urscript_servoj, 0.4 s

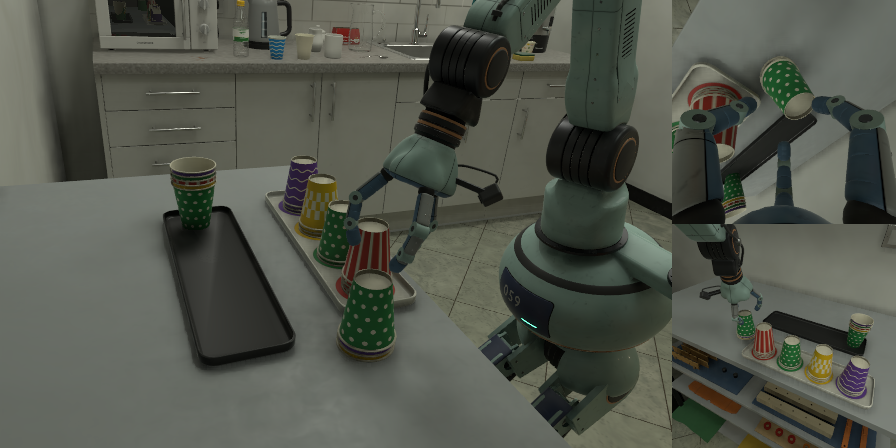R joints -19 0 117 -9 29 7, 445 144 976, 39 11 -92, 87 28 40, 70, tips 0 -43 146, 38 22 146, -37 22 146. Torso joints 181. Base. Camera 756 667 1306, -37 -82 -44, -92 38 7
servoj([-0.3264, 0.0020, 2.0446, -0.1525, 0.5048, 0.1201])
rq_move(129)
set_thumb([0.000, -0.043, 0.146])
set_index([0.038, 0.022, 0.146])
set_middle([-0.037, 0.022, 0.146])
set_torso([0.181])
set_base([0.000, 0.000, 0.0000])

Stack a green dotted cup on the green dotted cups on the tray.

servoj([-0.3470, 0.0362, 2.0226, -0.1530, 0.4858, 0.1206])
rq_move(128)
set_thumb([0.000, -0.042, 0.146])
set_index([0.037, 0.021, 0.146])
set_middle([-0.038, 0.022, 0.146])
